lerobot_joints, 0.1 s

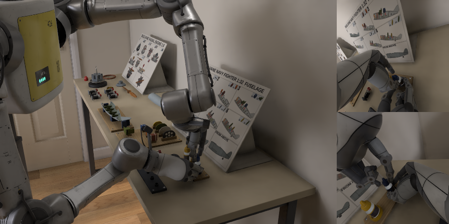R joints 11 16 -61 99 -44 -55 143, 546 48 28, 52 70 -50, 80 -60 -1, 8, tips 16 33 134, 18 67 135, 7 48 68, -11 46 60. L joints 100 16 -120 85 -92 77 -24, 550 56 69, 1 0 -100, -37 -93 0, 13, tips 15 -30 134, 16 -72 135, 6 -46 80, -11 -44 71. Torso joints 787. Base. Camera 561 -902 597, -10 92 -37, 100 10 -2
{"right_j1.pos": 11.3, "right_j2.pos": 15.8, "right_j3.pos": -60.7, "right_j4.pos": 99.0, "right_j5.pos": -43.5, "right_j6.pos": -55.3, "right_j7.pos": 143.3, "right_grip.pos": 8, "right_thumb_x.pos": 15.7, "right_thumb_y.pos": 32.9, "right_thumb_z.pos": 133.8, "right_index_x.pos": 17.7, "right_index_y.pos": 66.7, "right_index_z.pos": 135.5, "right_middle_x.pos": 6.9, "right_middle_y.pos": 48.2, "right_middle_z.pos": 67.6, "right_ring_x.pos": -10.8, "right_ring_y.pos": 46.2, "right_ring_z.pos": 60.0, "left_j1.pos": 100.2, "left_j2.pos": 16.4, "left_j3.pos": -120.2, "left_j4.pos": 85.4, "left_j5.pos": -92.5, "left_j6.pos": 76.9, "left_j7.pos": -23.7, "left_grip.pos": 12, "left_thumb_x.pos": 15.2, "left_thumb_y.pos": -30.1, "left_thumb_z.pos": 134.1, "left_index_x.pos": 16.2, "left_index_y.pos": -72.0, "left_index_z.pos": 135.2, "left_middle_x.pos": 6.5, "left_middle_y.pos": -46.4, "left_middle_z.pos": 79.6, "left_ring_x.pos": -10.7, "left_ring_y.pos": -43.6, "left_ring_z.pos": 71.0, "t1.pos": 787.3, "forward.pos": 0.0, "left.pos": 0.0, "turn_left.pos": 0.0}

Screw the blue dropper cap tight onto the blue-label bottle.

{"right_j1.pos": 11.3, "right_j2.pos": 15.9, "right_j3.pos": -60.6, "right_j4.pos": 98.7, "right_j5.pos": -43.7, "right_j6.pos": -55.3, "right_j7.pos": 143.4, "right_grip.pos": 0, "right_thumb_x.pos": 18.7, "right_thumb_y.pos": 54.0, "right_thumb_z.pos": 126.8, "right_index_x.pos": 20.6, "right_index_y.pos": 46.5, "right_index_z.pos": 127.3, "right_middle_x.pos": 6.8, "right_middle_y.pos": 48.3, "right_middle_z.pos": 67.6, "right_ring_x.pos": -10.8, "right_ring_y.pos": 45.4, "right_ring_z.pos": 60.6, "left_j1.pos": 95.9, "left_j2.pos": 15.8, "left_j3.pos": -117.8, "left_j4.pos": 74.4, "left_j5.pos": -79.5, "left_j6.pos": 84.8, "left_j7.pos": -13.0, "left_grip.pos": 12, "left_thumb_x.pos": 15.5, "left_thumb_y.pos": -30.3, "left_thumb_z.pos": 134.2, "left_index_x.pos": 15.9, "left_index_y.pos": -71.6, "left_index_z.pos": 135.1, "left_middle_x.pos": 6.3, "left_middle_y.pos": -46.5, "left_middle_z.pos": 79.8, "left_ring_x.pos": -10.7, "left_ring_y.pos": -43.5, "left_ring_z.pos": 70.9, "t1.pos": 787.2, "forward.pos": 0.0, "left.pos": -0.1, "turn_left.pos": 0.0}
